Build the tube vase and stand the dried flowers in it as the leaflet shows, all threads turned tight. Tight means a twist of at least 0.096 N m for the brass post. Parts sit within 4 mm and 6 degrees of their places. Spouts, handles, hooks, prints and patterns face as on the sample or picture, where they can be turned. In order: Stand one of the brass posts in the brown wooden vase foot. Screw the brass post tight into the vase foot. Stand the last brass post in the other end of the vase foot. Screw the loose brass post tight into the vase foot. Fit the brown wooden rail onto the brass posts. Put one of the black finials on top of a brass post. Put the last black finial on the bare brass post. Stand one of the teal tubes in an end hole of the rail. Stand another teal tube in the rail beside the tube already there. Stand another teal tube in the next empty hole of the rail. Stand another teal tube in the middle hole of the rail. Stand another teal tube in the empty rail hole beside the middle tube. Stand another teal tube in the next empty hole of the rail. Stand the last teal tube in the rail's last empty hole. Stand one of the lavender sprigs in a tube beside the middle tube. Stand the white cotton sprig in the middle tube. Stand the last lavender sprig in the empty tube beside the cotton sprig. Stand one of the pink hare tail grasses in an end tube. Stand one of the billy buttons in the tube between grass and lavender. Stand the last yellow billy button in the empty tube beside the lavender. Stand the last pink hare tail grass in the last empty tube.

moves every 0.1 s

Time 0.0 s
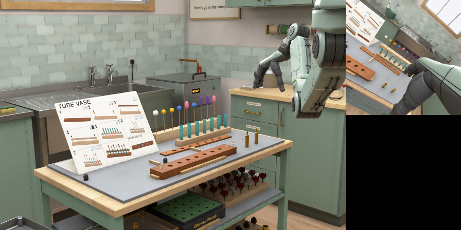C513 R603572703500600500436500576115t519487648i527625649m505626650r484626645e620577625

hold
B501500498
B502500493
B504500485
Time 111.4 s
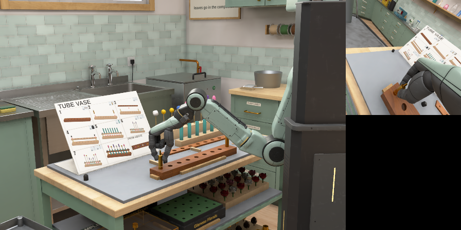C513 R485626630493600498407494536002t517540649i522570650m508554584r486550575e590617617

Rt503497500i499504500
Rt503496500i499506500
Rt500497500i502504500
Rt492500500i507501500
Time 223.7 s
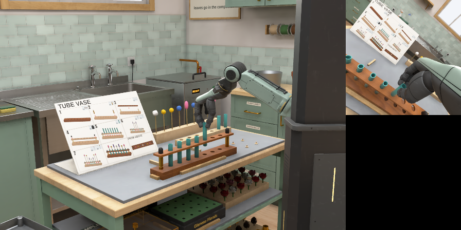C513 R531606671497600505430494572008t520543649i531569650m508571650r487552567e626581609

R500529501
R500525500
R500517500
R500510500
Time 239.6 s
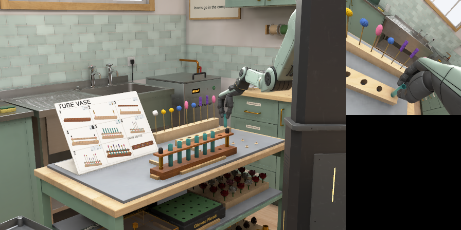C513 R568621786496600506444493583009t519541649i531568651m508571650r487548580e607559676

Rt501509497i499497498m500497498r500500498
Rt502512497r500500496
R500501500t501508498
Rr500500496
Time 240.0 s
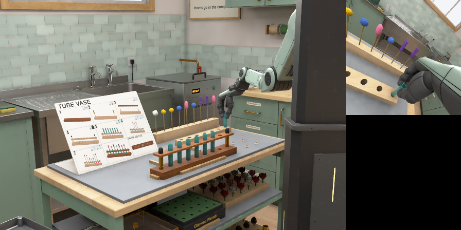C513 R568621786496600506444493583008t519543649i531568650m508571650r487548576e607559676

R500493500r500500497
R500480500t501508498i499496499m500496499r500500497
R500465499r500501497
R500453496t501509497i499495498r500501497
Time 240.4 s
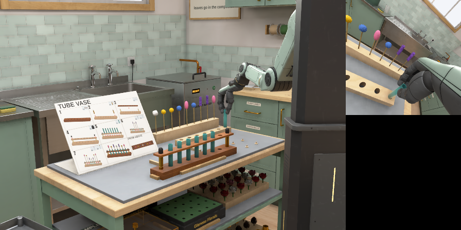C513 R568613786496600506444493583008t519543649i531568650m508571650r487549572e607560675

R498451488t501510497m499495498r500501497
R495455477500499500500r500501497
R493466464499498500500t502509497
R492479454499497500500r500501498
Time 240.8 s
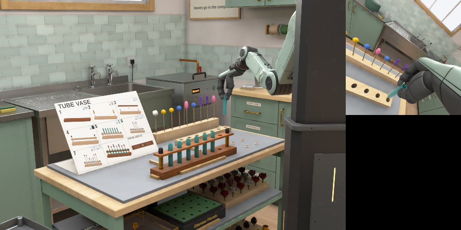C513 R566595779496600507443492582007t519543648i531568650m507571650r487550569e607564670

R491488449499497500500
R490493447499497500500
R489494447499497500500
R490495447499497500500
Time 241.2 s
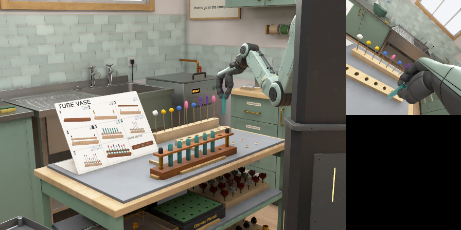C513 R561590753496600507440492579007t519543648i531568650m507571650r487551568e607573654

R490495446499497500500
R490495446499497500500
R490495447498497500500
R490495447498497500500
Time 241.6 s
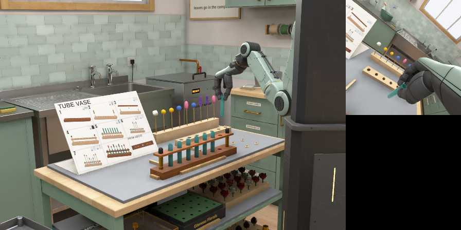C513 R557587730495600507437492577007t519543648i531568650m507571650r487551568e609578638

R490495447499497500500
R490495446499497500500
R490496447499497500500
R490497447499497500500
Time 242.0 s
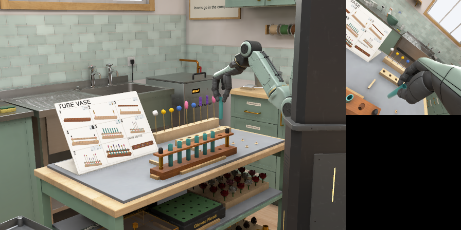C513 R552585707495600506434492574007t519543648i531568650m507571650r487551568e613581624

R492505453499497500500
R494517464
R496524477499498500500
R498524489
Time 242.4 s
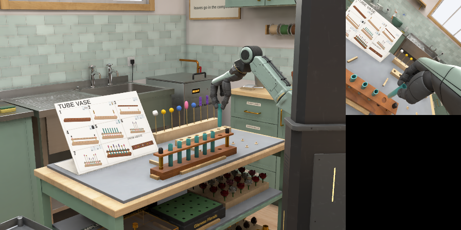C513 R549589691495600506432492573007t519543648i531568650m507571650r487551568e621582611

R499518497t501507498r500501500
R499508500t501505499i499496499m501496498
R500502500
hold
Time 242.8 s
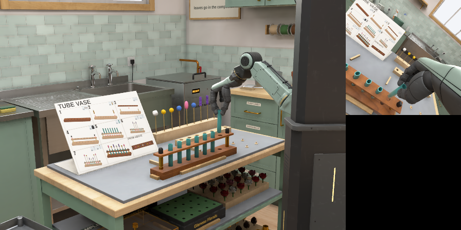C513 R548595690495600505431493572008t519542649i531567650m508570649r487552568e623581609

Rt502507498m500497499
R501501498
R501502496502500500500
R501504496t502508498
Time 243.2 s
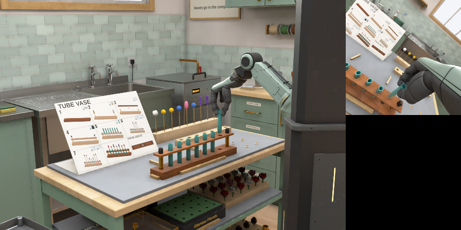C513 R549596689495600506431492572008t519542648i531567650m509571650r487552568e624581607

R501505498501500499500
R501507500
R500508501
R500507500m499496498
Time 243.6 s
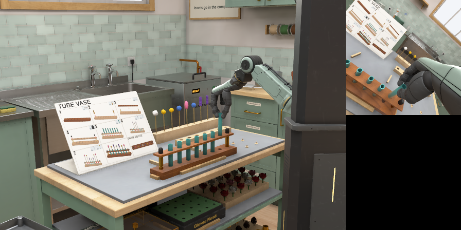C513 R549599688496600507431492572008t519542648i531568650m508571650r487552568e625581606

R500506500t502509498i499496498
R500505500
hold
hold
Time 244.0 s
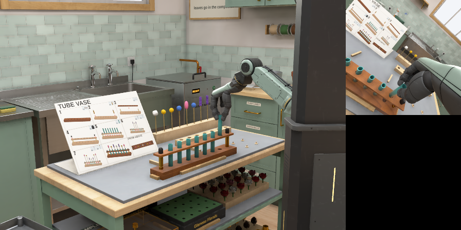C513 R549601688496600507431492572007t520543649i531568650m508570649r487552568e626581605

R500500500
hold
R500504500
R500512500501500501500
R500521500
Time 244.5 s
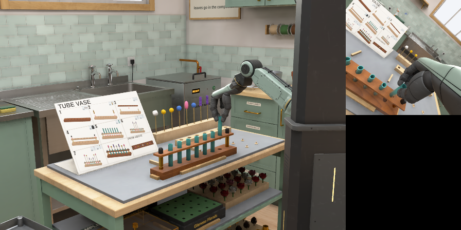C513 R549604688496600508431491572007t520543649i531568650m508570649r487552568e627581604

R500528500
R500528501
R500521501t501509497i498495498
R501514500i498494498
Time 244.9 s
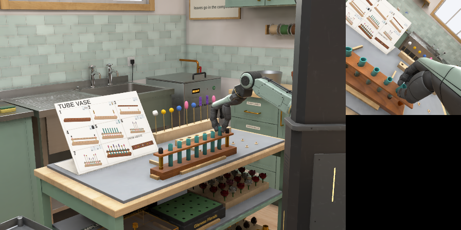C513 R549615689495600508431491572007t520543649i531568650m508570649r487552568e629580601

R501508499
R500504500
hold
R500500500
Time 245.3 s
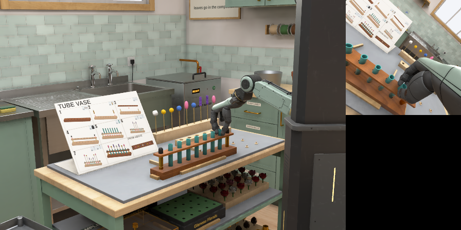C513 R549617689495600508431491572007t519543648i531568650m508571649r487552568e629580601

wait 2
Rt501505499i500497499m500498499
Rt500501500i500499500m500499500
Rt500499500i500501500m500501500
hold
Rt500499500i500501500m500501500
Rt500499500i500502500m500502500
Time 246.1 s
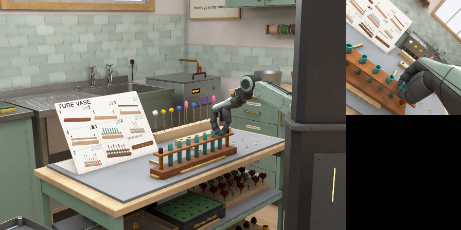C513 R549617689495600508431491572011t519541649i531569650m508572649r487552568e630580600

Rt500495500i500506500m500506500r500500501
Rt501492500i499511500m500510500r500498505
Ri500508500m500507500r500497508
Rm500502500r500497508
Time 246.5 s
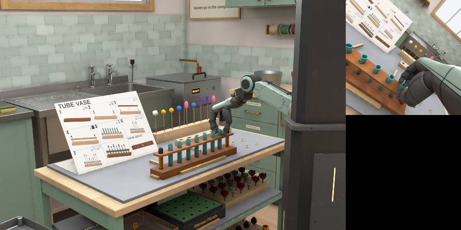C513 R549617689495600508431491572026t519534649i530579650m508581649r487550572e630580600

Rt500499500r500499506
Rr500500504
R500493500
R500480500
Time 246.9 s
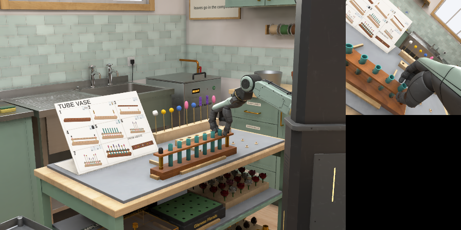C513 R549617689495600508431491572027t519533649i531579650m508580649r487549578e629580601

R500468503r500500501
R499459508m501500500
R497461519499501500500
R495471534499502500500
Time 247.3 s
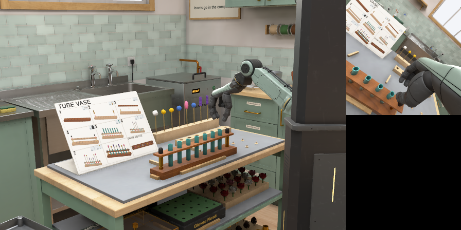C513 R549602691495600508431490572027t519533649i531579650m508580649r487549580e623581608

R494482544500502500500
R493489549500502500500
R493491551500503500500
R493491551
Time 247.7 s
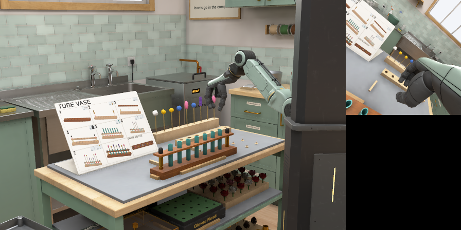C513 R546594714495600507434491575027t519533649i531579650m509580649r487549580e612581626

R493492550501502500500
R493493550501503500500
R493493550501503500500
R493492550501502501500
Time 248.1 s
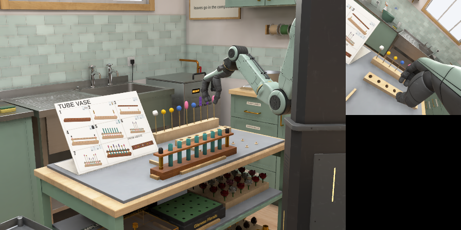C513 R543590736496600508437491577027t519533649i531579650m509580649r487549580e603576644

R493492551501502501500
R493492550501503501500
R493492550501503501500
R492493550501503500500
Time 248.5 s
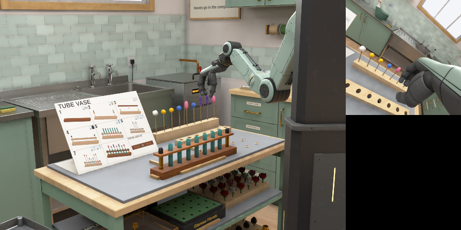C513 R541587759495600507439491579027t519533649i531579650m509580649r487549580e598567662

R492493551
R492493551501502501500
R493494549501503501500
R494496546501503501500
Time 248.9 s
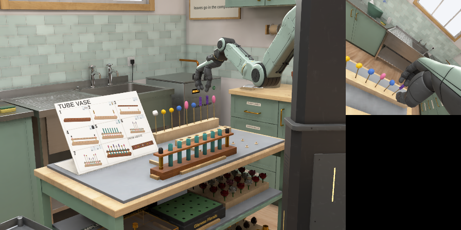C513 R538584782495600507442491581027t519533649i531579650m509580649r487549580e593554679

R494502541502502501500
R495513532
R496522521501501500500
R498525510
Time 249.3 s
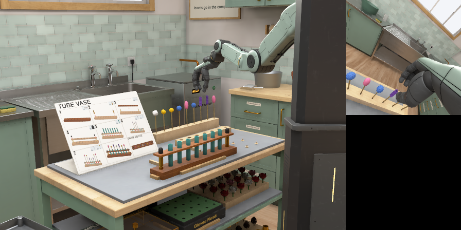C513 R537587796495600507444491582027t519533649i531579650m509580649r487549580e590542690

R499520503
R499511499
R499503499
hold
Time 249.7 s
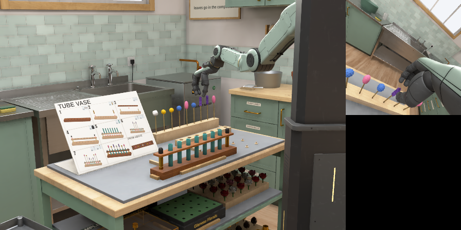C513 R536594797495600508444490582027t519533649i531579650m509580649r487549580e590541690

hold
R499508501501501501500t500503500i500497500m500498500
R499516502t500505500i500495500m500496500
R500520500t500505500
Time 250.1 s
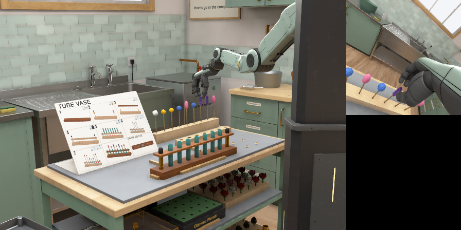C513 R536597798494599509445489583023t519535649i531577650m509578649r487549580e590542690

R500518500t500505500i500495500m500496500
R500517500t500504500i500495500m500496500
R500514500t500504500i500495500m500496500
R500509500t500504500i500495500m500496500
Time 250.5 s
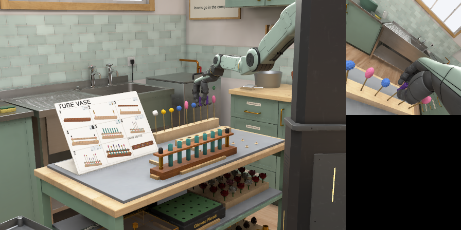C513 R536604798494599509445489583013t520540649i531571650m509573649r487549580e590541690

R500505500t500504500i500495500m500496500
R500502500t500504500i500495500m500496500
Rt500499500i500494500m499500500
Rt500503499i499499499m500499499
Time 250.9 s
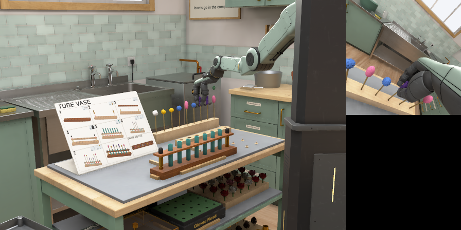C513 R536606798494599509445489583005t520543649i531565650m508570650r487549580e590541691

Rt500507498i499499499m500497499r500500497
Rr500500496
Rt500504499
R500493500r500500497
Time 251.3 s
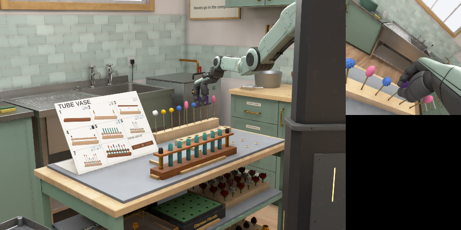C513 R536606798494599509445489583004t520545649i531565650m509570650r487549576e590541690

R500480500r500500497
R500465500r500501497
R500454500
R499452494500499500500t500505499i500498500r500501498
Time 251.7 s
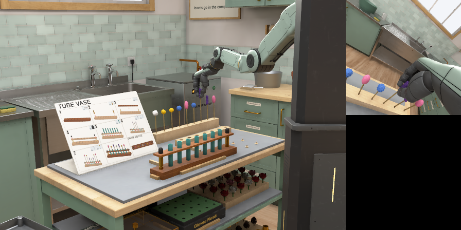C513 R536592798494599509445489583004t520545649i531565650m509570650r487549573e590542690

R498457484t500506498i500497499m499496498
R496469472499498500500r500501498
R494482462499497500500t500506498r500501498
R493493455499496499500
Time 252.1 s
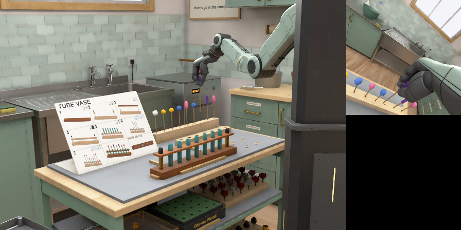C513 R534578787493599510443488581002t520545648i531563649m508569649r487551571e590549683

R492497450499496499500m500496499
R491499447499496500500
R492500447499496500500
R492499447499496500500
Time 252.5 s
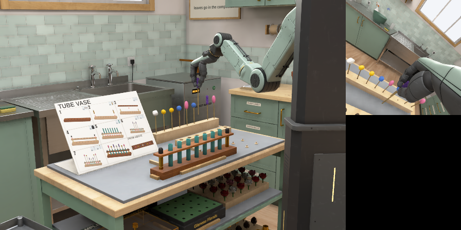C513 R530577764493599510438488578002t520545648i531563649m508569650r487551570e591561669

R491499447499496500500
R492500447499496499500
R492500447499495499500
R491499447499495500500
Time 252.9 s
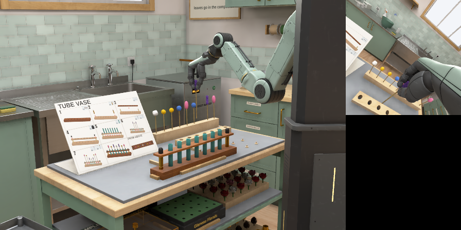C513 R526576741493599510433488574002t520545648i531563649m508569650r487551570e593569655

R491499447498496500500
R492499447498496500500
R492499447499496500500
R491499447499496499500
